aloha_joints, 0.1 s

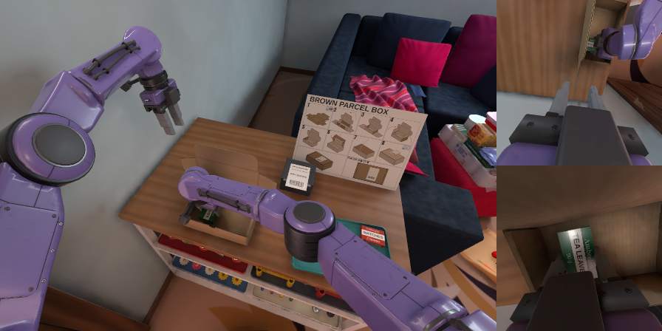R joints 68 -18 84 36 -90 -86 107, 550 112 830, 18 -8 -98, -36 -93 0, 54. L joints 113 5 28 30 16 -110 -67, 661 191 1118, -9 -13 -99, -93 36 4, 38. Torso joints 816. Base. Head -2 48. Camera 129 -4 1530, 67 -3 -75, -4 -100 0
[1.971, 0.089, 0.485, 0.526, 0.287, -1.919, -1.166, 0.40, 1.194, -0.322, 1.469, 0.634, -1.573, -1.509, 1.875, 0.57, 0.816, 0.000, 0.000, 0.000, -0.043, 0.841]

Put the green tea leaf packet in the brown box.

[1.971, 0.087, 0.486, 0.523, 0.289, -1.923, -1.163, 0.40, 1.183, -0.327, 1.454, 0.616, -1.584, -1.479, 1.859, 0.43, 0.815, 0.000, 0.000, 0.000, -0.045, 0.840]
